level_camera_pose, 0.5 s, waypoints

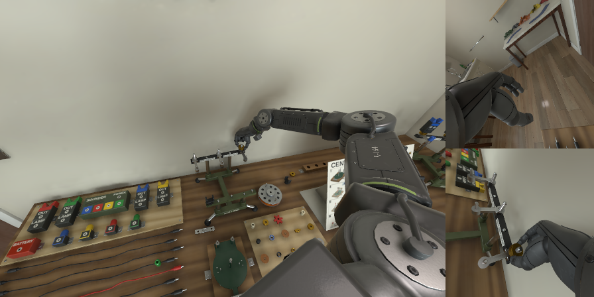R 89 517 566, 2 100 -3, -84 3 54, 12, tips 12 23 104, 13 57 105, 5 37 53, -8 36 47, -18 35 43. L -800 432 -71, 0 100 -1, 82 0 57, 44, tips 12 -11 105, 20 -67 105, 6 -68 105, -8 -34 55, -18 -33 50. Base. Head -30 43. Camera 1541, 0 68 73, 100 0 0
R522629392502600497416503554012t500500500i500500500m500500500r500500500l500500500 L300608232500600499582500557044t500500500i500500500m500500500r500500500l500500500 B500500500 E500500

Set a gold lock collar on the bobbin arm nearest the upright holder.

R522629391500600497501503600000t502517494i502482494m500500501
